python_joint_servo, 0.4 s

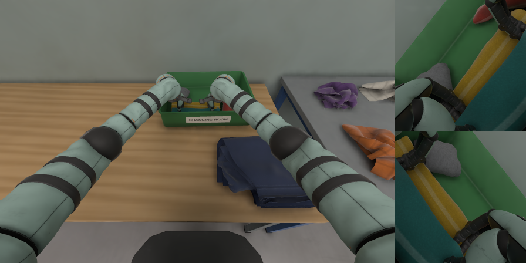R joints 72 16 -40 46 56 -74 49, 688 -68 36, -8 -2 -100, 99 15 -8, 14, tips 13 25 105, 18 53 106, 3 52 105. L joints 72 17 -39 46 56 -74 48, 691 82 35, -9 1 -100, -99 13 9, 14, tips 12 -27 104, 18 -53 105, 3 -54 105. Torso joints 225. Base. Head 0 43. Camera 154 0 541, 62 0 -79, 0 -100 0
right.servo_j([1.263, 0.275, -0.705, 0.800, 0.977, -1.293, 0.858])
right.gripper.move(0.014)
right.move_thumb(0.013, 0.025, 0.105)
right.move_index(0.018, 0.053, 0.106)
right.move_middle(0.003, 0.052, 0.105)
left.servo_j([1.254, 0.293, -0.689, 0.800, 0.982, -1.299, 0.846])
left.gripper.move(0.014)
left.move_thumb(0.012, -0.027, 0.104)
left.move_index(0.018, -0.053, 0.105)
left.move_middle(0.003, -0.054, 0.105)
torso.move(0.225)
base.move(0.000, 0.000, 0.000)
head.move(-0.001, 0.752)

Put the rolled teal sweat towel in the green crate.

right.servo_j([1.231, 0.294, -0.728, 0.855, 0.883, -1.195, 0.885])
right.gripper.move(0.023)
right.move_thumb(0.013, 0.021, 0.105)
right.move_index(0.017, 0.057, 0.105)
right.move_middle(0.003, 0.058, 0.105)
left.servo_j([1.215, 0.318, -0.711, 0.874, 0.884, -1.202, 0.880])
left.gripper.move(0.022)
left.move_thumb(0.012, -0.022, 0.104)
left.move_index(0.018, -0.057, 0.105)
left.move_middle(0.004, -0.057, 0.105)
